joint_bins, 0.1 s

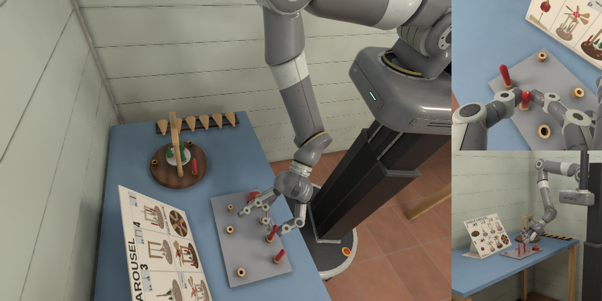R joints -6 75 15 134 -7 -68 71, 360 294 111, 31 64 -71, 90 -43 0, 7, tips 0 -17 175, 30 107 171, 0 13 178, -30 103 173. Torso joints 970. Base. Camera 548 573 774, -4 -65 -76, -100 -1 6

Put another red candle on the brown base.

130 118 126 133 123 132 132 0 128 128 128 128 126 129 128 128 128 128 127 129 128 128 128 128
